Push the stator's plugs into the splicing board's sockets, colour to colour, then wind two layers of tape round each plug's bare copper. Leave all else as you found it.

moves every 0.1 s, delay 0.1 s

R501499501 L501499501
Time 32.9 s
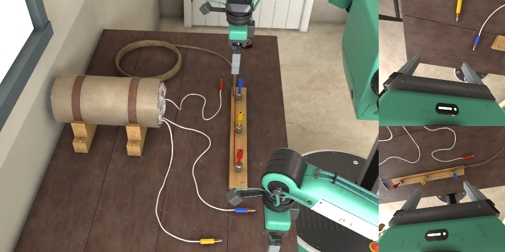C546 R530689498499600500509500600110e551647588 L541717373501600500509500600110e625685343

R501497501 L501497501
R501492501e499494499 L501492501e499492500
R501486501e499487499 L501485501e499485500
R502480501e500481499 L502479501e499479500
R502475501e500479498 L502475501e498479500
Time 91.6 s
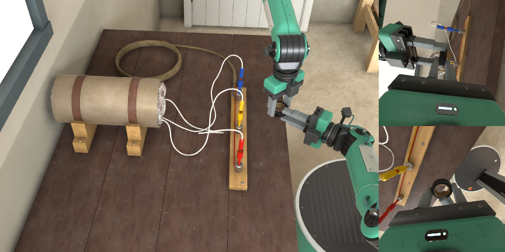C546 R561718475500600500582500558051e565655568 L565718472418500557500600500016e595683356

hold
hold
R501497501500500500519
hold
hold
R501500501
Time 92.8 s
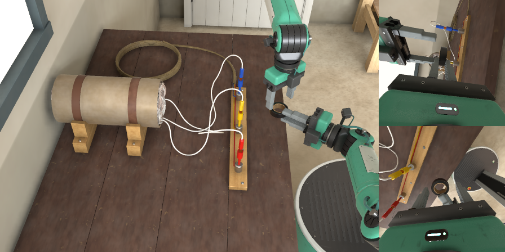C546 R561709481500600500582500558070e566649577 L565719472418500557500600500016e595683356

R505492551
R506493552
R505493551
R505493552
R505494550
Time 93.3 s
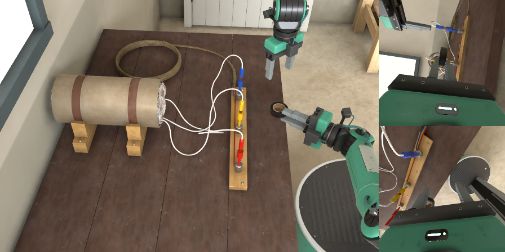C546 R564705509500600500582500558070e577646604 L565719472418500557500600500016e595683356

R505494548
R504495539
R503497526
R502498514
hold
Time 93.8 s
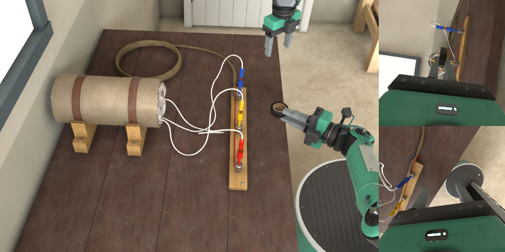C546 R566702529500600500582500558070e587645619 L565719472418500557500600500016e595683356

hold
hold
hold
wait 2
R501500499499501500500
R503502497497501499500e500500501
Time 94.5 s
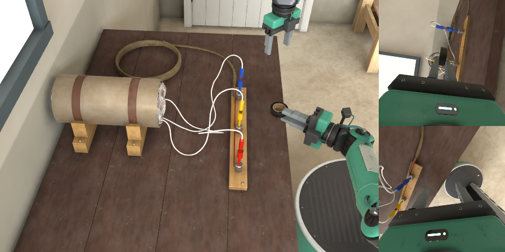C546 R566702530500600501582500558070e588645620 L565719472418500557500600500016e595683356

R505505492495502498500e501501502
R508507488493503497500e500504499
R510509483491504496500e500507500
R512510479488505496500e502509502
R514511475486506494500e502512502
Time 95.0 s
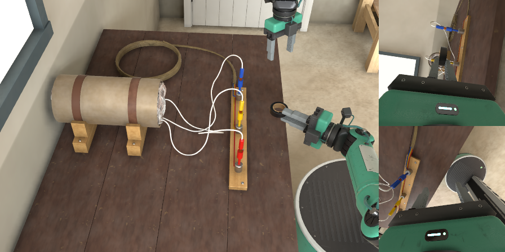C546 R568706525504599490584502554070e589647620 L565719472418500557500600500016e595683356

R516511472485508492500e501513500
R517509468483510491500e502514502
R518507466481511490500e503514502
R519504465480513489500e504516502
R518501464478515487500e506518504
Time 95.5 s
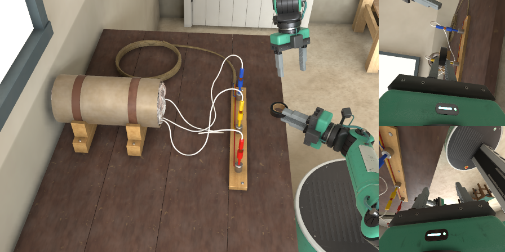C546 R577711508514590459592503538070e589653621 L565719472418500557500600500016e595683356

R517498464477516485500e506519503
R514494466477518484500e507520503
R511491468477520482500e508521503
R507488471477521481500e508521502
R503486475477521480500e508521502
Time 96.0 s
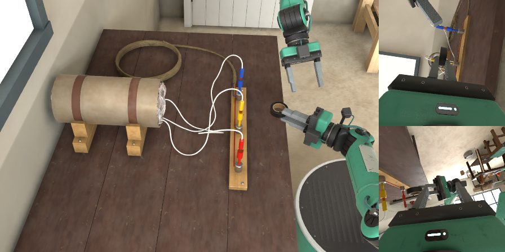C546 R584710489517559421598485509070e592663622 L565719472418500557500600500016e595683356

R498486481478522479500e509521502
R493486487478524478500e511522503
R489487493479524478500e512523503
R486490499480524478500e512523502
R484494505480524479500e512522502
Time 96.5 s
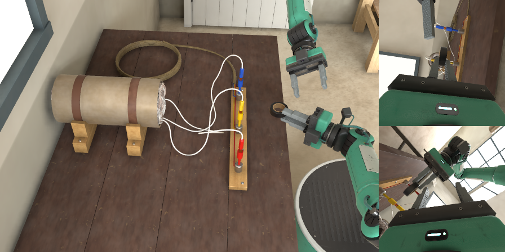C546 R581702479489515402579441482070e598676624 L565719472418500557500600500016e595683356

R483497511481524480500e512520502
R482501516483524481500e512518501
R482505520484524481500e511517501
R485508523485523482500e510515501
R487511526486522484500e510514501
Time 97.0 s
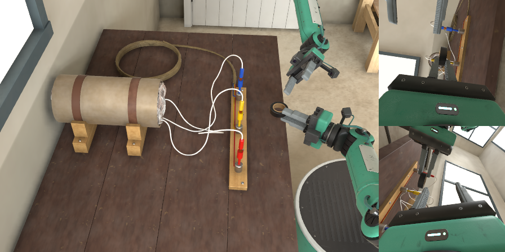C546 R572703486452495413544413480070e603683624 L565719472418500557500600500016e595683356

R489512528488521486500e510512501
R492514528489519488500e509511501
R495514527491517490500e508510500
R497513525492516491500e506508500
R499512522494514492500e506507500
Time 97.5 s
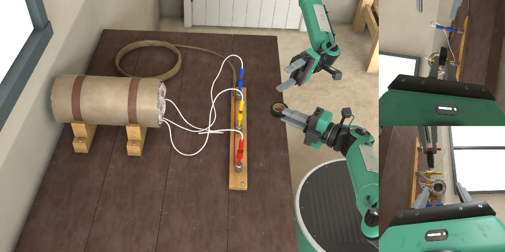C546 R566711503420495440512401492070e609691625 L565719472418500557500600500016e595683356

R500511519495512493500e505506500
R501508517496510495500e504505500
R501506512497507496500e503504500
R501504508498505498500e502502500
R501501504
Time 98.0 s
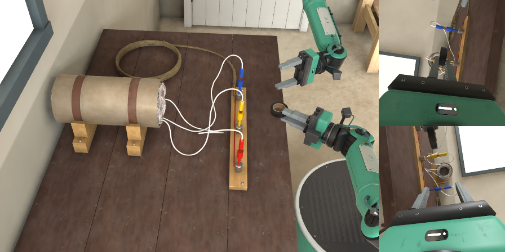C546 R566716511410500456501400499070e612693625 L565719472418500557500600500016e595683356

hold
hold
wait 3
R501499499
hold
hold
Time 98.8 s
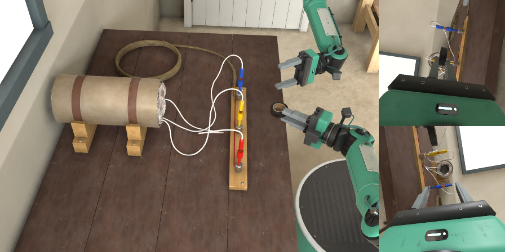C546 R566716512409500458500400500070e612693625 L565719472418500557500600500016e595683356

R501499500
hold
R500499499500500499464 L500499501
R496499496 L492499503
R489500492 L483498505
R479500485 L473498508
R472500478 L467497510e484494510
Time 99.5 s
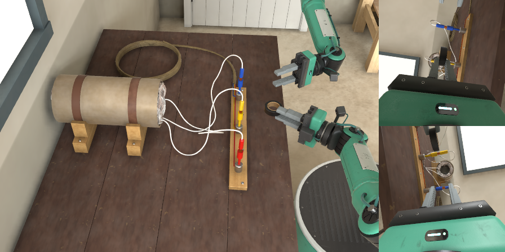C546 R560716508409500458500400500034e608694621 L557718475418500557500600500016e592682358

R475500481 L469497507e485492509
R483500487 L475498503e490493506
R493499494 L483498499
L489498497
L493499496
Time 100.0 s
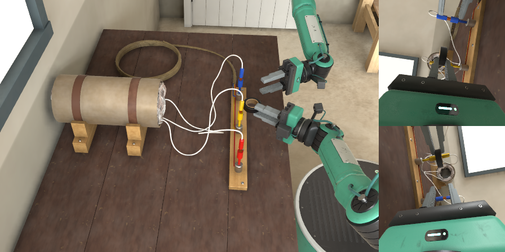C546 R552716502409500458500400500034e602695615 L544718476418500557500600500016e588678360

L496499498
L498499499
hold
R500499500
hold
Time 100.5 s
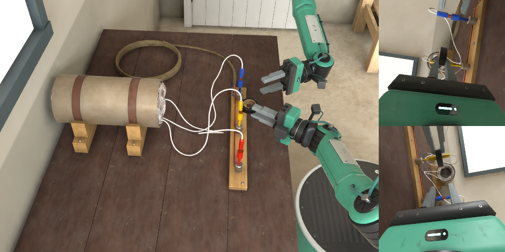C546 R552716502409501458499400500034e602695616 L543718476419500558500600500016e588678359

hold
hold
R495499501 L504499499
R489499501e495494500 L510499498
R483499502e493492499 L514501494
R479499501e493492499 L513502489
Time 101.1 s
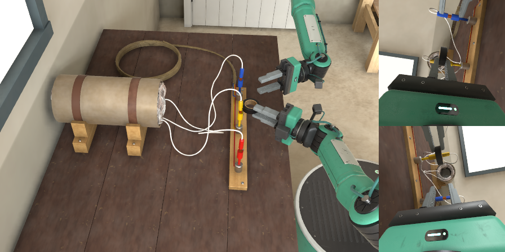C546 R549716502409501458499400500034e601694615 L545718475418500557500600500016e589678359

R474499499e491493496 L507502482
R471499495e489494492 L499502478
R470499490e486496487 L490501477
R472499486e485498483 L483500479
R476499482e485501480 L479499484
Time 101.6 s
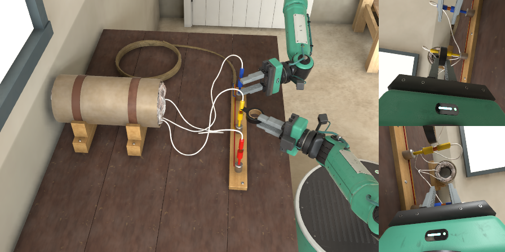C546 R532717499409500458500400500034e594691610 L544719464418500557500600500016e597673351

R481499479e485502478 L475498490
R486499477e486503477 L474499499
R491499477e488504477 L474499506
R496499478e490505479 L477498513
R500499480e492505481 L482499518
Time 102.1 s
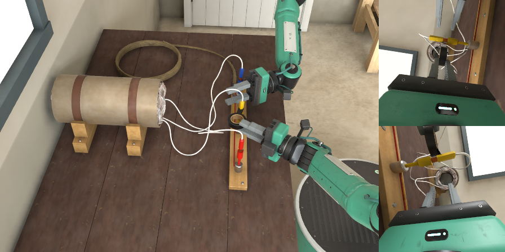C546 R523716487409500458500400500034e587693598 L530719463418500558500600500016e592672354

R502499483e494504484 L488499520
R502499487e495502487 L493498520
R502499491 L498498516
R501499495 L500499510
R501499498
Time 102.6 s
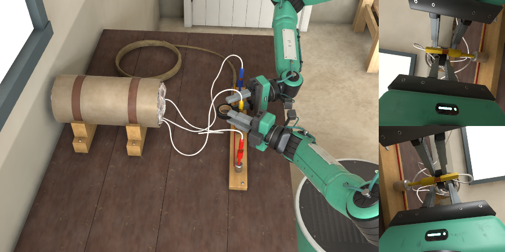C546 R523716479409501458499400500034e584694592 L525719472418500558500600500016e586674360

L501499502
hold
hold
L500499501
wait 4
R501499502
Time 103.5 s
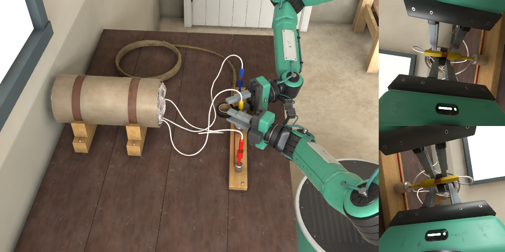C546 R523716479409501458499400500034e584694592 L525719473418500558500600500016e585674361

hold
hold
hold
R501500500500500500466
hold
R501499501
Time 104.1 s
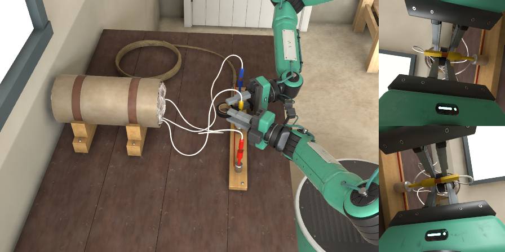C546 R523717479409501458499400500017e584694592 L525719473418501558501600500016e585674361

hold
hold
hold
L501499500500500501518
hold
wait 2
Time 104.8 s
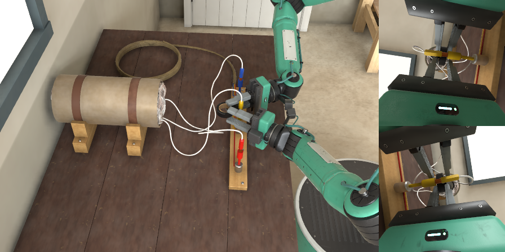C546 R523717479409501458499400500016e585694592 L525719473418500557500600500034e585674361

R501499502 L500499500
R501499505499500501500 L499499498
R503499510 L501499493
R506499515 L504499488
R511499518 L509499485e509493489
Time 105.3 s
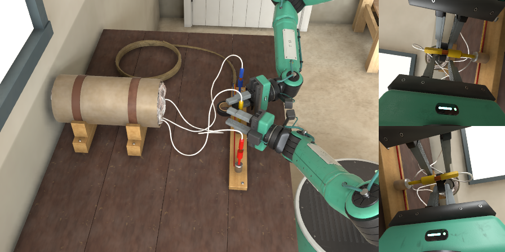C546 R524716482410500457500400501016e587694596 L525719470418500557500600500034e588673358

R517499518 L514499484
R521498515e508499514 L519499486
R525498510e507501510 L524499489
R526499504e506505504 L526499495
R527500497e505509498 L527500501
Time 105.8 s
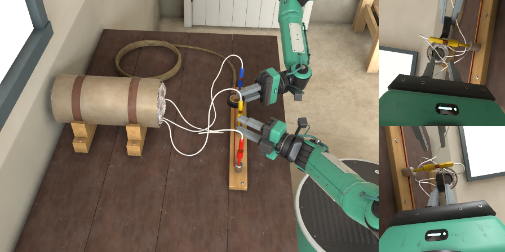C546 R535716489410500457500400500016e591695603 L535719462418500557500600500034e595672352

R524499490e502510491 L526500507
R521499485e499511485 L523499512
R516500482 L518500515
R511500481 L512500516
R506499484 L508499514
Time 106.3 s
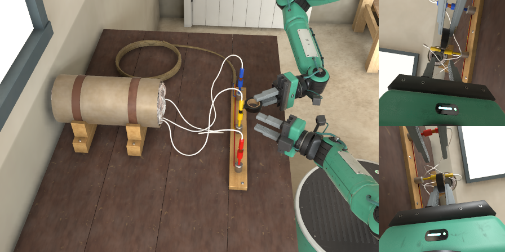C546 R545716482409500458500400501016e591701595 L546719467418500557500600500034e594676354

R503499489 L505499511
R502499494 L502499507
L501499504500500500500
hold
hold
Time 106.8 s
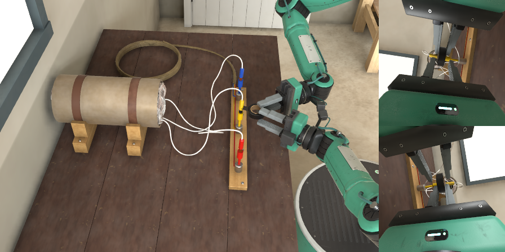C546 R546716477409500458500400501016e590702592 L548719471418500557500600500034e592678356

L501499500500500500466
hold
hold
L501500501
hold
hold
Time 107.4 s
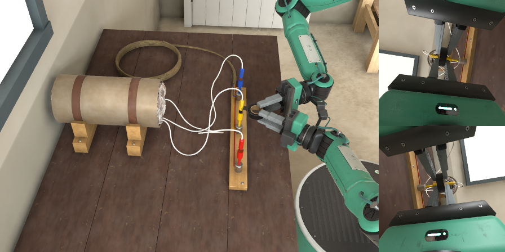C546 R546717477409500458500400500016e590702592 L548719471418500557500600500016e592678356

R502498500500500500518
hold
hold
hold
R500499503 L501499499
R501499506 L501499495
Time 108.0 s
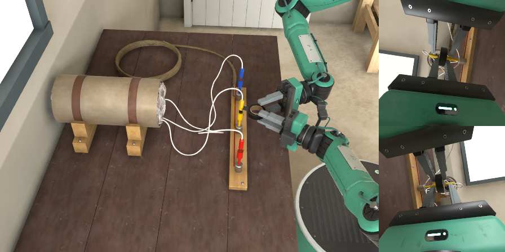C546 R546716477409500458500400500034e590702592 L548719471418500557500600500016e592678356

R500499509e500495508 L499499491
R498500513e500492512 L496499486
R493499517 L491498483
R488499518 L486498483e505487492
R483499516 L481499486
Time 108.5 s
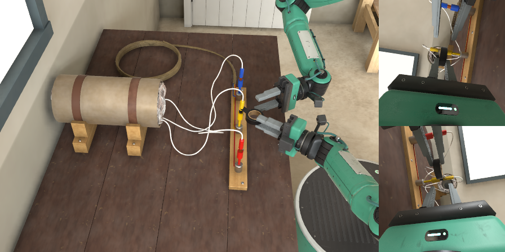C546 R544716483409500458500400500034e591698599 L544719464418500557500600500016e596673351

R478500513 L477499491
R475500507 L475499497
R474498500e492491497 L475499504
R476499495e490493491 L477499510
R479500490e490496487 L481499516
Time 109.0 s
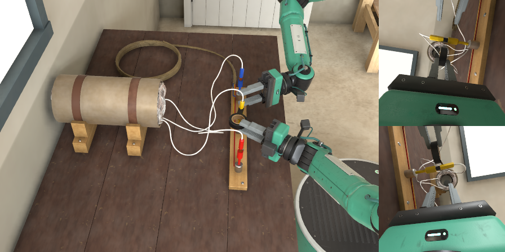C546 R531716487409500458500400500034e589694600 L531719462418500558500600500016e592672353

R484499487 L486499519
R490498485 L492498520
R495499487 L497499517e485502514
R498499491 L499499512e490502510
R500499495 L500499507e495503506
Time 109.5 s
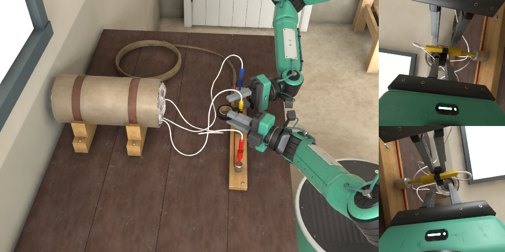C546 R524716480409500458500400500034e585694593 L525719471418500557500600500016e586673360

L501499504
hold
hold
hold
R501500501500500500466
hold
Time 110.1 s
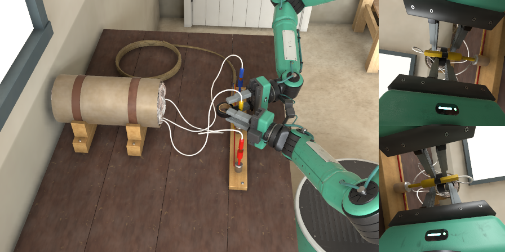C546 R523716479409500458500400500034e585694592 L525719473418500557500600500016e585674361

hold
hold
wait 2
L501499500500500500518
hold
hold
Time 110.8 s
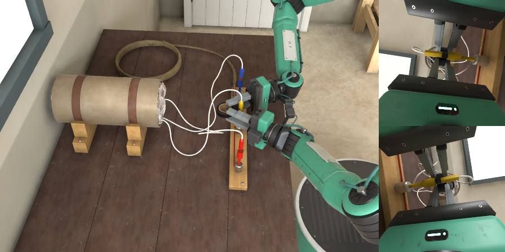C546 R523716479409500458500400500016e585695592 L525719473418500557500600500024e585674361

hold
R500499503 L501499500
R501499506 L501499497
R503498510 L502499492
R506499515 L505499488
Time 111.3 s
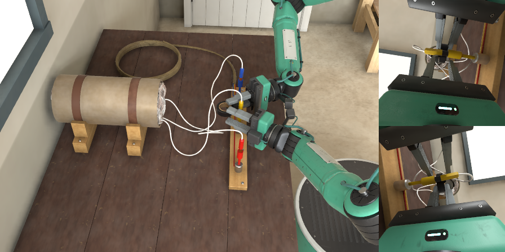C546 R524716481409500458500400500016e586694594 L525719471418500557500600500034e586673359

R511499518e507496516 L509499485
R517499518e508497516 L514499484
R521498515e509500515 L519499485
R525499510e509504511 L523499487
R526499503e507506505 L524499489
